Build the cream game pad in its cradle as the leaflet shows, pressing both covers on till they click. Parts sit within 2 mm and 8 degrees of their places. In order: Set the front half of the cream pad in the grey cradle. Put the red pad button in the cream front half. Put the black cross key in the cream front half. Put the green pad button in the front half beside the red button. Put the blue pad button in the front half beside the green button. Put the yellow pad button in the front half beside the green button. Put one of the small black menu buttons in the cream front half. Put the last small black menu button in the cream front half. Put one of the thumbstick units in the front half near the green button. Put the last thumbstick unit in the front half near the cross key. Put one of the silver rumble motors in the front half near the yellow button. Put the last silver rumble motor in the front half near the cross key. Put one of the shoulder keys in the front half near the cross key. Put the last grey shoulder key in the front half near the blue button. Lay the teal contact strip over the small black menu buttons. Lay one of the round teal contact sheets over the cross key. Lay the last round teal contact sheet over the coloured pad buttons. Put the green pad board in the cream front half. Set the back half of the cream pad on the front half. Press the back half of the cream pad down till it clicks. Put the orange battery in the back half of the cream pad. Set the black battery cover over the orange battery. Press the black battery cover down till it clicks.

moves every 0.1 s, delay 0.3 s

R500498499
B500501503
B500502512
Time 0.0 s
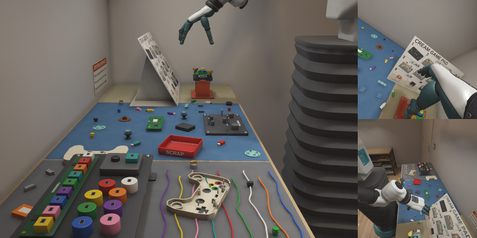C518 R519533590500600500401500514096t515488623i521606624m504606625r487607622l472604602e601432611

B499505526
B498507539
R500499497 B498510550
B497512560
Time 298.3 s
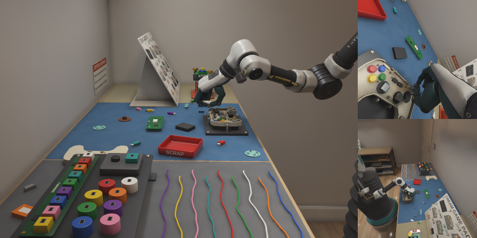C518 R527583529501594534400500503000t517535606i519557607m507544570r490541562l479540556e625561531

R502502498494500500500
R503505498489500501500
R503504498490500501500
R502502499
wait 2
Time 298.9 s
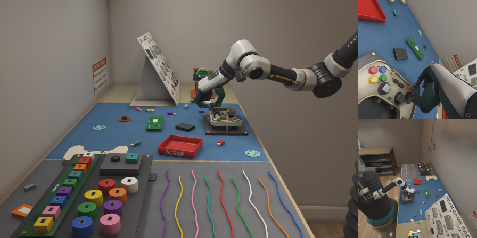C518 R527584529501596528400500503000t517535606i519557607m507544570r490541562l479540556e626559535

hold
hold
R502500500
R502501500501501500500
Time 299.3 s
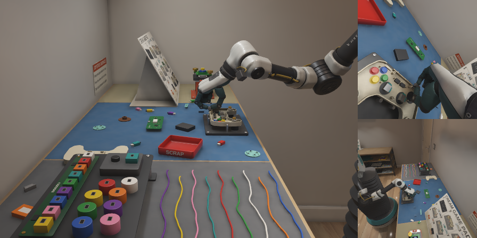C518 R527585528500597524400500503000t517535606i519557607m507544570r490541562l479540556e626558537

R501501499
hold
R501499500
R501499501
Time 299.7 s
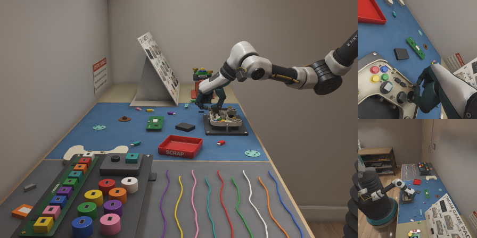C518 R528586529501597525400500504000t517535606i519557607m507544570r490541562l479540556e627558537

R501499501501500500500
R500500499503500500500
R500500498507500500500
R500501497509500500500
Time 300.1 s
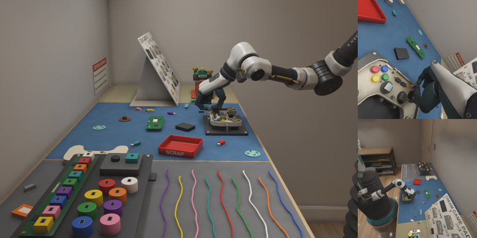C518 R528586529501597525400500504000t517535606i519557607m507544570r490541562l479540556e627558536

R500501497508500500500
R500501498505500500500
hold
R501499500501500500500
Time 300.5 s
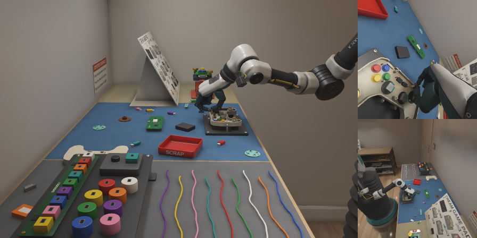C518 R527587529501594533400500504000t517535606i519557607m507544570r490541562l479540556e626561531

hold
hold
hold
hold
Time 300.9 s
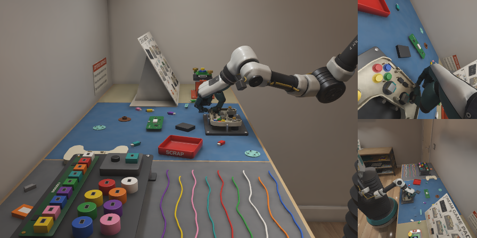C518 R527587529501593536400500504000t517535606i519557607m507544570r490541562l479540556e626563528

Ri500499500
Rt501500500i500499500
Rt500498500i500502500
hold
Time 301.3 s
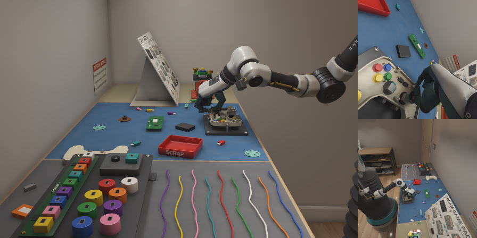C518 R527587529501593536400500504000t517535606i519557607m507544570r490541562l479540556e626563528

Rt500498500
Rt500499500i500502500
Rm500500502r500500502l500500502
Rm500500503
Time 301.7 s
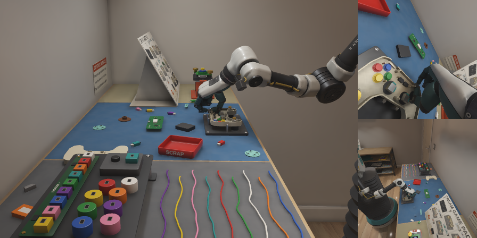C518 R527587529501593536400500504003t517534606i518558608m507544570r490541562l479540556e626563528

Rm500500503r500499503
Rr500500502l500500501
Rt500500501m499500501r500500502
R500496499r500500501l500499501
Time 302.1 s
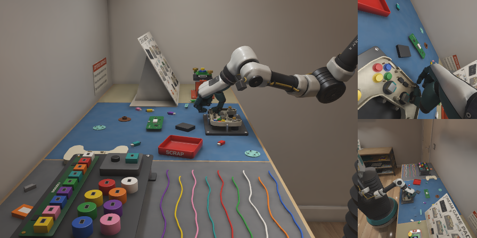C518 R527587529501593536400500504004t517533606i518560608m507544573r490541564l479540558e626563528

R499488501m500500501
R498478505
R492472516500505502500
R487474527499512505500
R485482532497521508500
